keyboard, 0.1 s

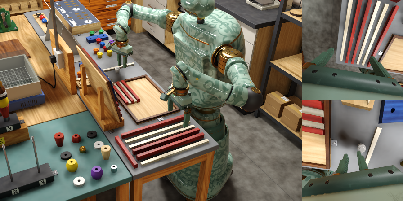R -124 1040 1827, 0 100 -1, -79 1 62, 27. L 140 944 1245, 1 100 1, -47 -1 88, 110. Base. Camera 1101, 2 57 82, 100 -3 0

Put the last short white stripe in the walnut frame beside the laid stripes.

R> a2 w12 e5
